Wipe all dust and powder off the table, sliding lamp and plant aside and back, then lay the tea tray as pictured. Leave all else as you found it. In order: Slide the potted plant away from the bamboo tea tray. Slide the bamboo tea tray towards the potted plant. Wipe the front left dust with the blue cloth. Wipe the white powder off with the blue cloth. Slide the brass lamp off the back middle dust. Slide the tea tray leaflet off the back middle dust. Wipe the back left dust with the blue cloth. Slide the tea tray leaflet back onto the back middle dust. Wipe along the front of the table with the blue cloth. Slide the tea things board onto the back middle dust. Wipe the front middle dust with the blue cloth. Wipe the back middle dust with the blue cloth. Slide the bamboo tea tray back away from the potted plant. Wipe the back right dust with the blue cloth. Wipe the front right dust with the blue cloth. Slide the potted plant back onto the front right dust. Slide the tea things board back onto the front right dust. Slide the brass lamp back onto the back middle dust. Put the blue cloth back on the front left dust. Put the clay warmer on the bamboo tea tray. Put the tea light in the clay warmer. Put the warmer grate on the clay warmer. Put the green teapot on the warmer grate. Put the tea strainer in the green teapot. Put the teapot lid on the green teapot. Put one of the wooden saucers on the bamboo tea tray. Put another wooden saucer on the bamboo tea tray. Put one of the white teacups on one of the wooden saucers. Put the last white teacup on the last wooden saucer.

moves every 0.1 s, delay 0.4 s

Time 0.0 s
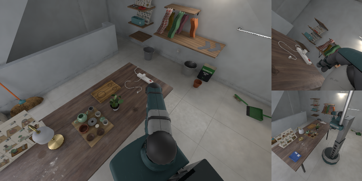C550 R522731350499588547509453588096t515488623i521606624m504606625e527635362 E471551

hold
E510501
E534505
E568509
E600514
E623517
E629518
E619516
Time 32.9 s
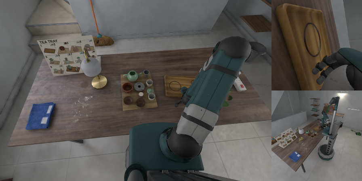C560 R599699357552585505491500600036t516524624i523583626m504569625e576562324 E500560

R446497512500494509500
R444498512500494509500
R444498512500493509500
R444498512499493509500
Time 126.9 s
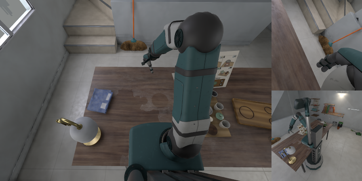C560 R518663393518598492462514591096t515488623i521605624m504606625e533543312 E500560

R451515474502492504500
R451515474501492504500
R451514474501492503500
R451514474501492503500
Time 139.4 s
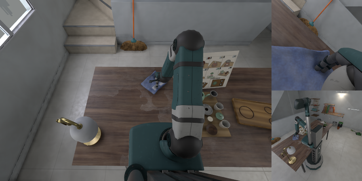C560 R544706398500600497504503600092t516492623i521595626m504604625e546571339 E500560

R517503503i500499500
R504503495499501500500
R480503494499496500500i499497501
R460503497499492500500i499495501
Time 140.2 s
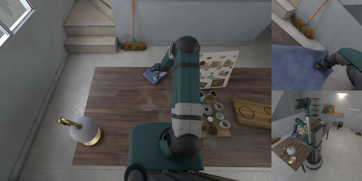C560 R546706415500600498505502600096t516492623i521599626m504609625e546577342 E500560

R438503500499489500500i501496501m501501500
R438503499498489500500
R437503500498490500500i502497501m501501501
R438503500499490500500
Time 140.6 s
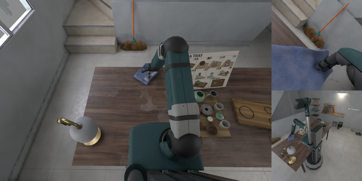C560 R522706416501600498488502599094t516492623i520596626m503607625e532578342 E500560

R438503500499490500500
R438504500499490500500i501498500
R439503500499491500500i501499500
R438504499499491500500
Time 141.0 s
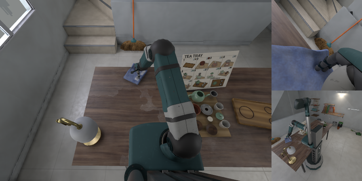C560 R498705417501600497474503596094t516492623i520596627m504606625e521582341 E500560

R438503499499491500500i501500500
R439503499499491500500
R439504500499492500500
R438504500499492500500m501501499
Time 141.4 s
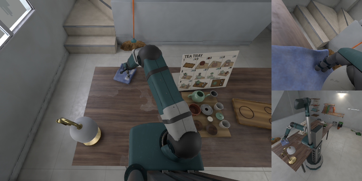C560 R477706418501600498462502593094t516492623i521596627m504606626e512586340 E500560

R438504500499492499500t500501500
R441503496499492499500
R446503488499493500500
R454503480499493500500
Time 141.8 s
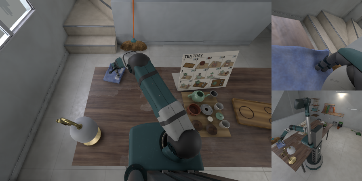C560 R453706419501600498451502587094t516492623i521597626m504606626e502596337 E500560

R465504476499494500500
R479504481499496500500m500501501
R498503497499499500500
R509503508499502499500
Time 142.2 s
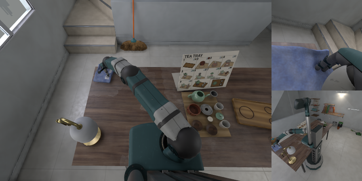C560 R427706417502600498441503581094t516492623i521597626m504607625e492613333 E500560

R506504505499501499500i500498500
R496504491499499499500m499500500
R486503472499496499500
R483503460499494499500i500497501
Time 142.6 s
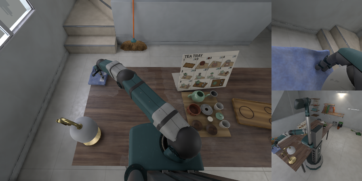C560 R422705413502600498438502579094t516493623i522597626m505607625e490613332 E500560

R490503461499495499500i500495501m500499500
R497503471499497499500
R500503484i500495501
R500503493i500495501
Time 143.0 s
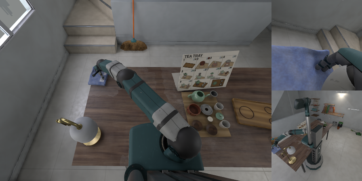C560 R419706407501600498436502577095t516493623i521598626m504607625e488607329 E500560

Rm500499501
Ri501495501
Ri501495501
hold
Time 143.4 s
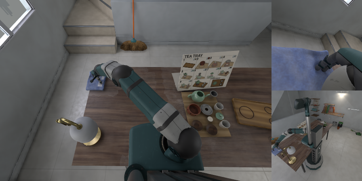C560 R417706398501600499433502574094t516493623i521597626m504607625e486601327 E500560

Rt501500500
hold
hold
hold
Rm501500500
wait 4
Rm500501500
R499504493499499499500
R498503482499498499500
R497503467499496499500
R499503452499494499500
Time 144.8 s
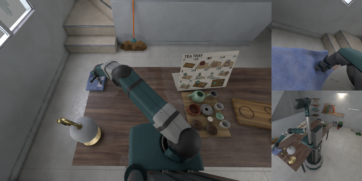C560 R417706398501600498433502574093t516493623i521595626m504606625e486600327 E500560

R502503444499494498500
R504503443498494498500
R514503452498496499500
R531503468498500499500
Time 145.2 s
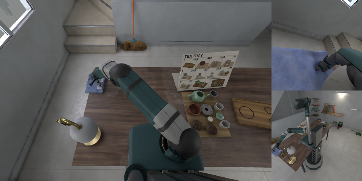C560 R416706389501600499430502572093t516493623i521596626m504606625e485596325 E500560

R545503482498503499500
R554503491498506498500
R558503495498507498500m500499500
R560503496499508499500
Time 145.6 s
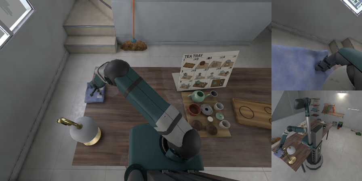C560 R423705369501600499426502567093t516493623i521596626m505607625e485581318 E500560

R561503496499509499500m499499500
R562503497498509498500i499496501
R562503497498510498500
R562503497499510499500t501500500
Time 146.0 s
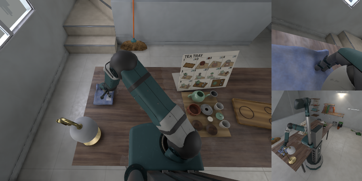C560 R445706366501600499433502574093t517493623i522595627m505607625e492573320 E500560

R562503497499511499500m499499500
R562503497498512499500i499497500
R563503497498513498500i499498500m498499500
R563503498499513498500i499499500
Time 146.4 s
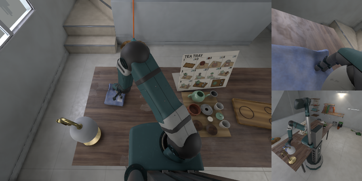C560 R469706364501600498444502583093t517493623i521595627m505607625e502568324 E500560

R563503498499514499500
R564503497498515499500
R564503497498515499500
R564503498499516499500t499500500i499499500m500499501
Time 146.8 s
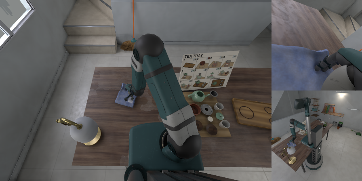C560 R490706363500600498457502590093t518493623i521595627m504606625e510565327 E500560

R564503498499517499500
R564503498498517499500
R565502498498517499500
R565502498498518499500i500499500
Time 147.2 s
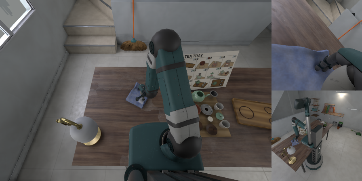C560 R515706362500600498477502597093t518493623i521596627m503607625e524564332 E500560

R562503499499517499500
R556503499499515499500
R540503498499510499500i500499501
R515504497501503499500i499498501m499498501
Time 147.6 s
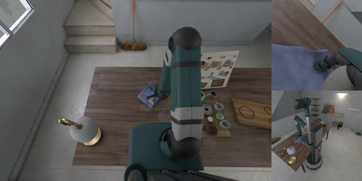C560 R542706361499600498504502600093t517493623i520596626m504607625e545564334 E500560

R488504497503496499500
R464503496504489499500i500499500
R449501496504485499500
R442500496505483500500i501501500
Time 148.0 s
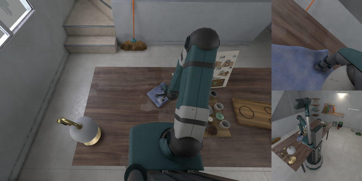C560 R556706361499600499518501598093t517493623i521596627m504607625e554564334 E500560

R440500497505483501500t502500500m501500500
R439500497504483501500i501501499
R438500497502483501500t503500500i501501499m502500500
R439501497501483501500i501502499m501501499
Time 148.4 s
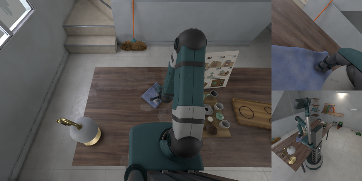C560 R538706360501600507498493600093t515492622i520596627m503605626e542567336 E500560

R439501497501484501500t504500500i500507499
R440502495500484501500i500507499
R440503491498485500500i500506498
R442504484495485498500t504501500
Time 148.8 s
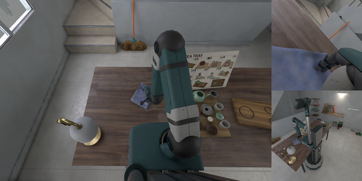C560 R514705359498600509474490596094t515492622i521597626m505606626e524568334 E500560

R443504480493485497500
R442502481493485497500i500504499
R440501486495486497500m500500501
R439501492497487498500i501504499
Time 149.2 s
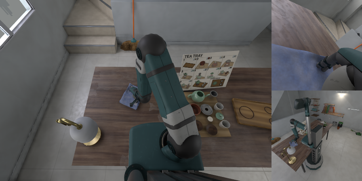C560 R493706357497600506455493589096t516491622i521603625m504606625e513567330 E500560

R438502497498489499500i501503499
R438502500499490500500t500500501i501503499
R438502500499491500500i501502499
R439503499499491500500t499501500
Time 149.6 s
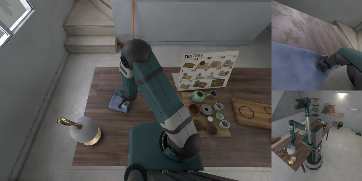C560 R467706351502600498436503577096t519492622i520605624m503607625e498566319 E500560

R439502499499492500500t499501500i501501500
R439502500499492499500t499501500m501500500
R444503499499493499500i501500500m502500500
R456502498499495500500t499501500
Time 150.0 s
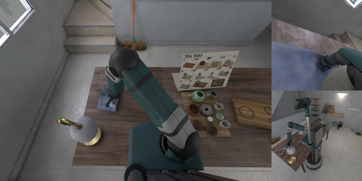C560 R443706352502600499426503568096t518491623i521607624m503606625e489570315 E500560

R472502498
R486503498
hold
hold
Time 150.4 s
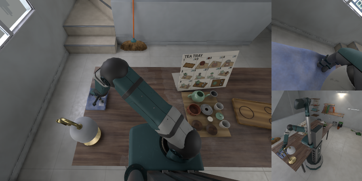C560 R421706353503600499421503561096t517492622i521606624m504606625e482577312 E500560

Ri500499500
hold
R499502498
Rt499500500m500500501
Ri500498501
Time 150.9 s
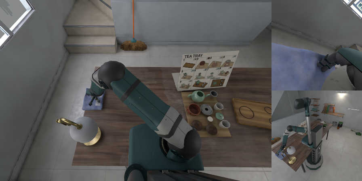C560 R418706353502600498420502560096t517492622i522606623m504606625e480579311 E500560

Ri500496501
Ri500494501
R499503498i500493502m501501500
Ri500494502
Ri500493502
Ri500492502
R500503500
R499503512499501498500i500493502m500502500
R499503527499503499500i499493501
R504503542499506499500t500501500i499495501
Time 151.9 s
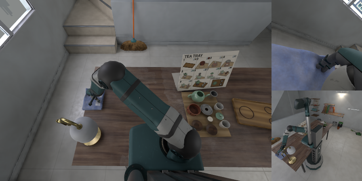C560 R417706353501600499420502560096t516492622i521600625m504606626e480579311 E500560

R511503551499508499500m499503499
R522503552499509499500m499504499
R532503549499510499500i499498500
R530503550499510499500m498504499
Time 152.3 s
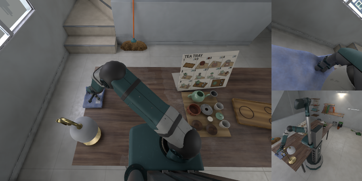C560 R417706363502600499423502564093t516492622i521595627m505605626e482582315 E500560

R522503555499509499500t501500500i499498500
R511503558500507499500m498503500
R503503559500506499500
R500503558500506499500
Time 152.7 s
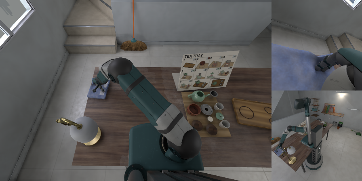C560 R426706384502600498432503573093t516492622i521596626m505606625e487586324 E500560

R499503553499505500500
R492503533500502500500
R484503510500499500500i500498501
R485503492500497499500i501498501
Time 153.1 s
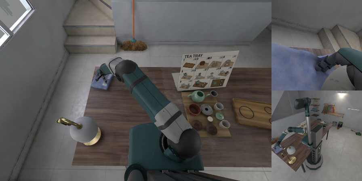C560 R428706404502600498438503579094t517492622i520595626m504606625e490596330 E500560

R492503484m500504500
R513503485499500499500
R536503490499504499500i502497500m501501500
R553503494499506499500i501497500
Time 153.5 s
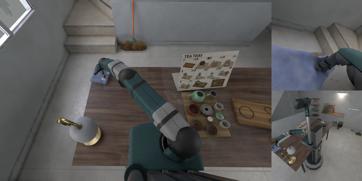C560 R423706414502600498439503579095t517492622i520596627m503607625e491613332 E500560

R558503496499507499500i501498500m500499500
R561503497498508499500
R561503498498509499500i500497501m499498500
R561503498498509499500i499496501
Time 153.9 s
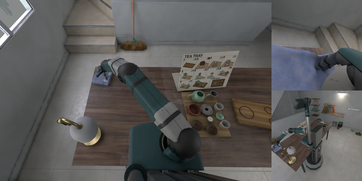C560 R432706410501600498441502581096t517492622i521597626m504609625e492602332 E500560

R562503498498509499500m499498500
R562503497498509499500m499498500
R562503497499509499500i499497500
R562503498499509499500t499500500m499498501
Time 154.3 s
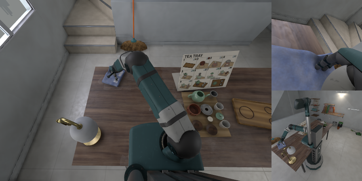C560 R455706409501600498451502587095t517492622i522597626m505608625e501589335 E500560

R562503498498510499500i499498500m499498501
R563502499498511499500i499497501m499498501
R563503498498511499500m499498501
R562503498498511499500i499497501
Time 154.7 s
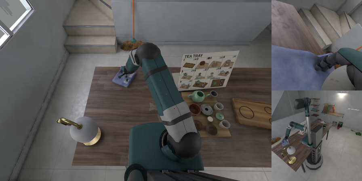C560 R479706408500600499462501593094t517492622i521596626m504607625e511581337 E500560

R563503498498511499500i499498500
R563503498498511499500
R563503498499512499500i499499500
R563503498499512500500i499500500
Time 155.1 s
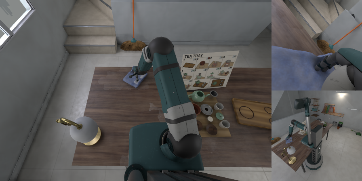C560 R506706407500600498478502598093t517492622i521595627m504607625e526575339 E500560

R563503498498512500500
R563503498498512500500
R561503494498511500500
R547503480499509500500i501500500
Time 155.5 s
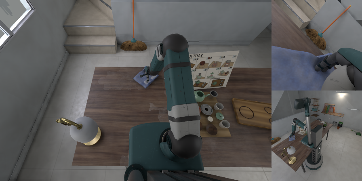C560 R530706406500600498494502600093t517492622i520595627m504606626e538574340 E500560

R528503464499506500500
R501503462498500500500i500499500
R476503470498495500500m500498500
R457503483498490500500
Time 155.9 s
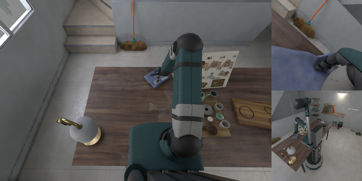C560 R552706403499600498510502600094t517492622i520596626m504607625e549572339 E500560

R447503493498488500500t501500500m501497500
R441503498498487500500
R439502500498487500500i501498501
R438502500498487500500i501498501m501499501
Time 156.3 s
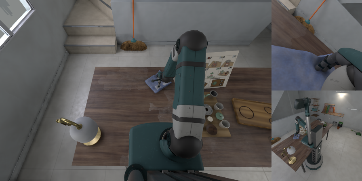C560 R544706391500600498504502600094t516492622i520596626m503607625e546569337 E500560

R437503500499487500500
R437503500499487500500i502499500m502500500
R438503500498488500500m502500500
R438503500498488500500i502500500
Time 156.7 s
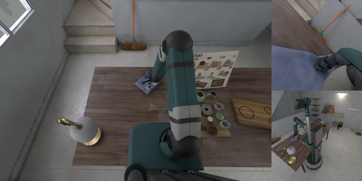C560 R521706392501600497486503599093t516492622i520595627m503605625e533569337 E500560

R437503500499489500500t501500500
R437503500499489500500i501500500m501501501
R437503500499489500500
R437503500499490500500i500501500
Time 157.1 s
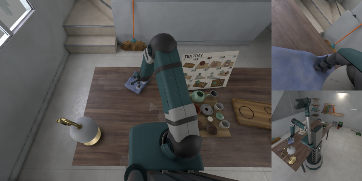C560 R498706393501600498469503595092t516492622i521595627m504605625e520571335 E500560

R438503500499490500500m501501500
R438503499499490500500
R439503499498491500500m501501500
R450503499498493500500t501500501m501501500
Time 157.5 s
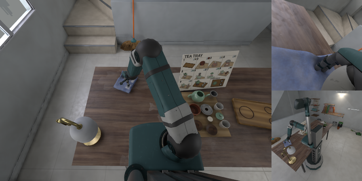C560 R473706394501600498455502589094t517492622i521596626m504606626e508576333 E500560

R463503498499495500500
R478503498t501501500
R490503498499498499500t501501500m501501500
R496503498499499499500
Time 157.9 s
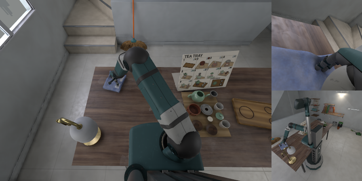C560 R451706395502600498444503583094t517491622i521596627m504606626e499582330 E500560

Ri500501500
hold
hold
hold
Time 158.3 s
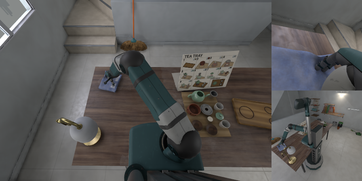C560 R445706395502600498442503581094t518492622i521596627m504606625e496584330 E500560

Ri500501499
hold
Ri500502499
R499503498i500501500
Ri500499501
Rm501500500
Rt500501500
